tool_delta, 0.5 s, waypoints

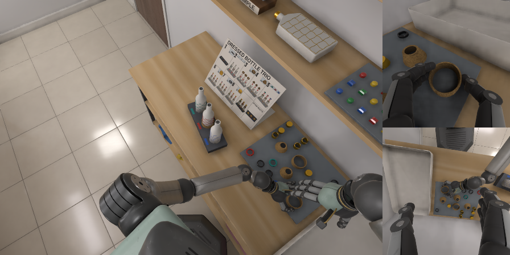R 367 727 82, 0 100 0, -71 0 70, 126, tips 0 -75 145, 23 74 147, 0 74 147, -23 74 147. L 454 1123 147, 77 57 -30, -40 6 -91, 60, tips 0 38 145, 23 -29 146, 0 -40 147, -23 -91 139. Base. Camera 1155, -2 90 43, 100 3 0

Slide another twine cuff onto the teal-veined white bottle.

R500500500500500500500 L529496475501500500485t500500500i500494501m500505500r500496497 B500500500
